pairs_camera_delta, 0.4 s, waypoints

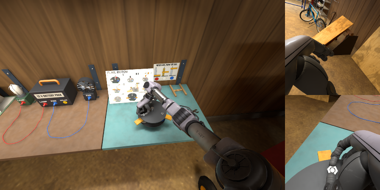R 7 151 879, 12 93 34, -99 14 -2, 5, tips 16 31 109, 22 58 110, 5 45 62, -12 43 56, -28 40 51. L -563 427 41, -82 39 42, 3 -71 71, 96, tips 15 12 123, 26 -105 124, 5 -106 125, -16 -106 122, -40 -102 103. Base. Head -58 45. Camera 853, 0 -71 -71

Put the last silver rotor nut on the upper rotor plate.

R: position x=+1 y=+0 z=+1 rotation rx=+0.0 ry=+6.8 rz=+6.7 grip=-5 thumb thumb_x=+2 thumb_y=+8 thumb_z=-3 index index_x=-1 index_y=-8 index_z=-5 middle middle_x=+0 middle_y=+0 middle_z=+0 ring ring_x=+0 ring_y=+0 ring_z=+0 little little_x=+0 little_y=+0 little_z=+0 | L: position x=+0 y=+0 z=+0 thumb thumb_x=+0 thumb_y=+0 thumb_z=+0 index index_x=+0 index_y=+0 index_z=+0 middle middle_x=+0 middle_y=+0 middle_z=+0 | base forward=+0 left=+0 turn_left=+0.0
